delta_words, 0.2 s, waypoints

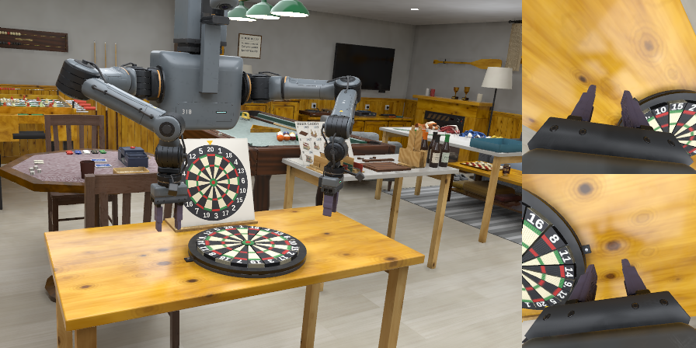R -234 475 1296, 1 100 0, -88 1 -47, 46. L 270 475 1550, 0 100 0, -43 0 -90, 47. Base. Camera 586, 2 23 97, 100 -7 0

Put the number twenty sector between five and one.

R left 29 near 30 tipaway 0 L right 0 tipaway 0 B500500500
